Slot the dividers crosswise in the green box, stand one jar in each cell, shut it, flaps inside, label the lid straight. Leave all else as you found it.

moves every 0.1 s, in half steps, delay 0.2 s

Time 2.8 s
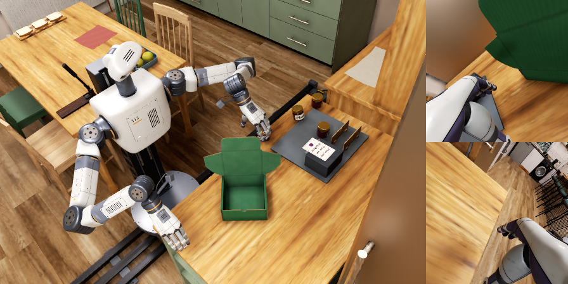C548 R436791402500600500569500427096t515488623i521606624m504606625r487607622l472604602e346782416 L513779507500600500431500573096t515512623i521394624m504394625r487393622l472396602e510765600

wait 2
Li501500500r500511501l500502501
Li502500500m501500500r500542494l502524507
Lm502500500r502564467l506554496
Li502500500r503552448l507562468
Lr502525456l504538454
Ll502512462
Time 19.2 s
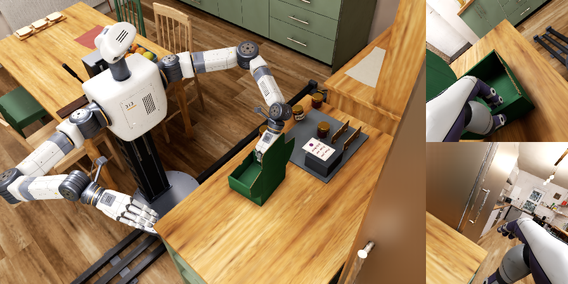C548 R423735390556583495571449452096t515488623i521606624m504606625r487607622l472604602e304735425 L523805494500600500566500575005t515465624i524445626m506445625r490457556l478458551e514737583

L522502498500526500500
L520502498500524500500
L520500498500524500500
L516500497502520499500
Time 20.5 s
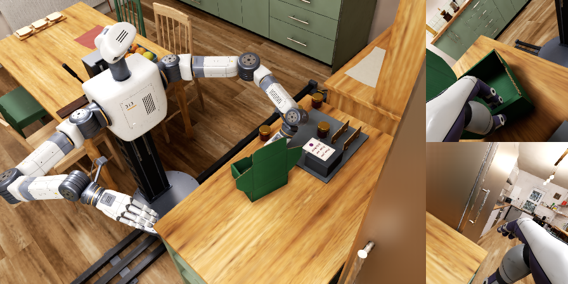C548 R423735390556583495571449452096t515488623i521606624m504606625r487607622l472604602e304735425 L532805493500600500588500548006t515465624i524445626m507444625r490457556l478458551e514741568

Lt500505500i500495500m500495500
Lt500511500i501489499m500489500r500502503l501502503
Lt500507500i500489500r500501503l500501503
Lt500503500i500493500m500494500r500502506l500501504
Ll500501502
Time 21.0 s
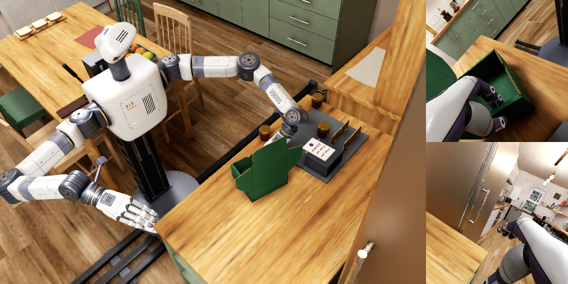C548 R423735390556583495571449452096t515488623i521606624m504606625r487607622l472604602e304735425 L532805493500600500588500548017t515471625i524439626m507439625r490457557l478458552e514741568

Ll501502504
L500494500r500500502l501501504
L503460503500492500500r500500502e502476514
L504424507500484500500r500500502e501460531
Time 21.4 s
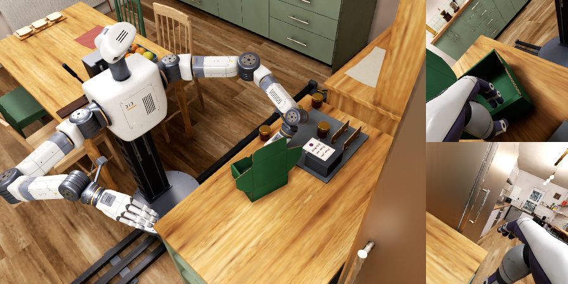C548 R423735390556583495571449452096t515488623i521606624m504606625r487607622l472604602e304735425 L532805493500600500588500548027t515474625i524432626m507433625r490459562l478460556e514741568

L508422514500474500500r500500502e500458544
L508444519500466500500
L510462520500460500500l500500501
L512472519500460500500
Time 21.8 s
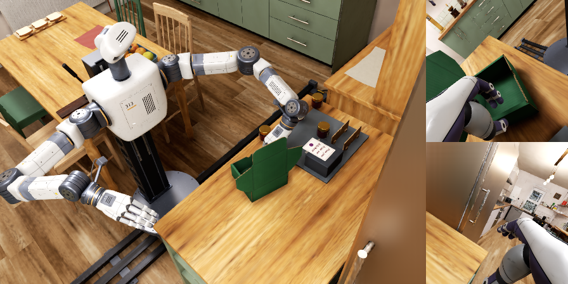C548 R423735390556583495572449452096t515488623i521606624m504606625r487607622l472604602e304735425 L532794494500600500583500556027t515474625i524432626m507433625r490459565l478461559e514735573

R500500500 L512476519500460500500
L510476520498460501500
L510476520498460501500
L512478519500460500500
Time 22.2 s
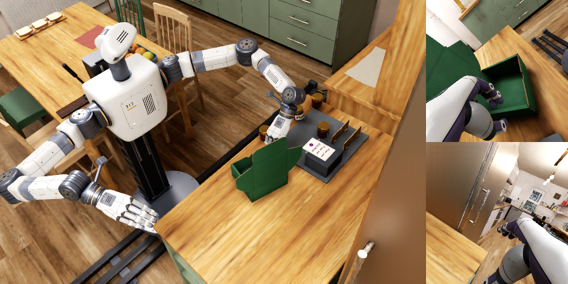C548 R423735390556583495571449452096t515488623i521606624m504606625r487607622l472604602e304735425 L534787498500600500564500577027t515474625i524432626m507433625r490459566l478461560e513732585

L516480518500460500500e491486540
L520482517500460500500e490488538
L522484517500460500500e491492534
L523488516500460500500e491490528
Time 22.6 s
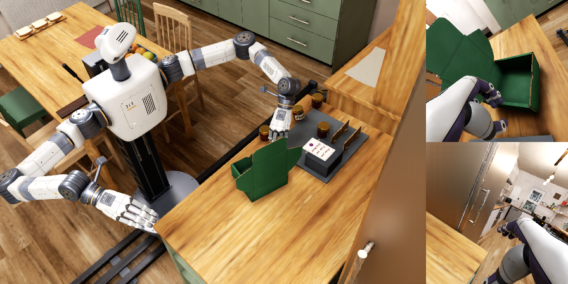C548 R423735390556583495571449452096t515488623i521606624m504606625r487607622l472604602e304735425 L537783502500600500540500592027t515474625i524432626m507433625r490459566l478461560e512730594

L529490514500460500500e491492526
L533494513500460500500
L537496512500460500500
L539500512500460500500
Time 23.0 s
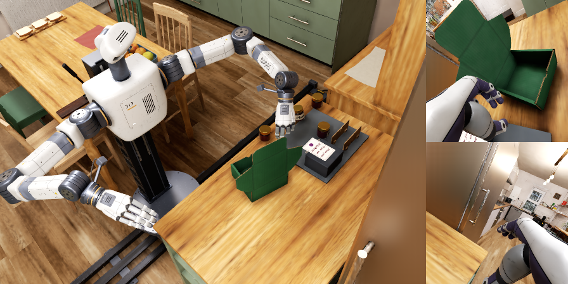C548 R423735390556583495572449452096t515488623i521606624m504606625r487607622l472604602e303735425 L542780505500600500513500599027t515474625i524432626m507433625r490459566l478461560e510728601

L545502510500462500500
L548506509500460500500
L552510508500460500500
L556512507500460500500
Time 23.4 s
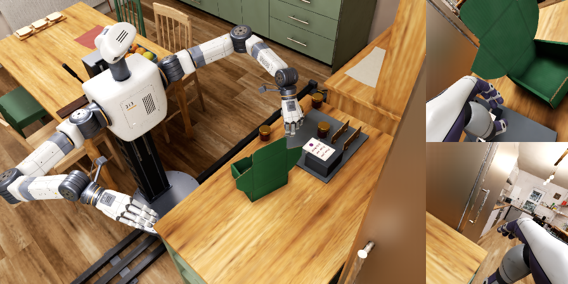C548 R423735390556583495571449452096t515488623i521606624m504606625r487607622l472604602e304735425 L550780508500600500485500599027t515474625i524432626m507433625r490459566l478461560e509728603

L560514507500460500500e504490484
L562516507501460498500
L562516505501462498500
L562518505500460500500
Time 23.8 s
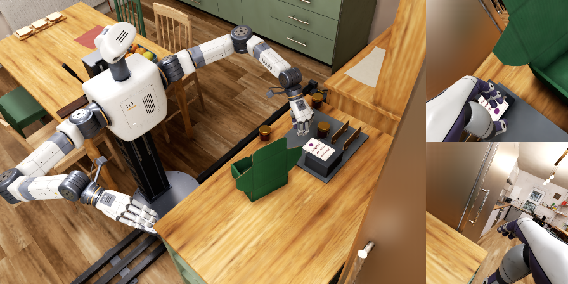C548 R423735390556583495571449452096t515488623i521606624m504606625r487607622l472604602e303735425 L561782509499600500457500590027t515474625i524432626m507433625r490459566l478461560e509727601

L562518505500460500500
L564516506499460498500
L564516506501460498500
L558516506502462499500e506494457
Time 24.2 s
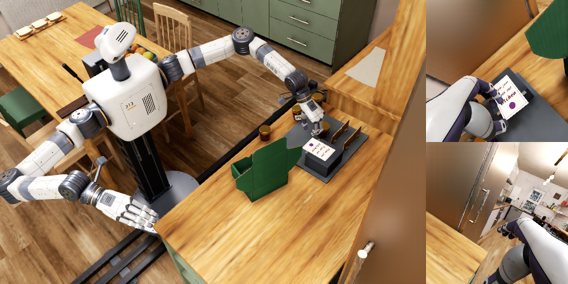C548 R423735390556583495571449452096t515488623i521606624m504606625r487607622l472604602e303735425 L574786510499600500434500575027t515474625i524432626m507433625r490459566l478461560e511726595

L536510502500476500500e504494470
L515502500
hold
hold
